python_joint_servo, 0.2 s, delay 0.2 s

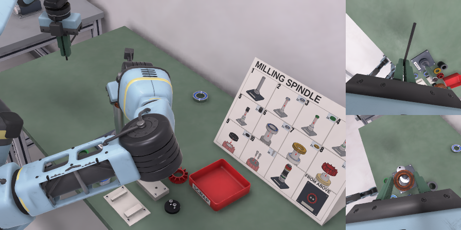R joints 140 34 -111 103 -64 39 -16, 535 -24 221, 17 62 -77, 96 -26 1, 54. L joints 147 43 -103 102 111 -92 98, 496 217 271, 1 0 -100, 66 -75 1, 4. Torso joints 386. Base. Camera -7 -895 1006, 49 59 -64, 77 -64 1
right.servo_j([2.445, 0.589, -1.929, 1.801, -1.123, 0.687, -0.273])
right.gripper.move(0.054)
left.servo_j([2.561, 0.751, -1.798, 1.773, 1.939, -1.609, 1.705])
left.gripper.move(0.004)
torso.move(0.386)
base.move(0.000, 0.000, 0.000)

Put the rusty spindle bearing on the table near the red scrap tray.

right.servo_j([2.408, 0.843, -1.956, 1.907, -1.158, 0.710, -0.382])
right.gripper.move(0.044)
left.gripper.move(0.000)
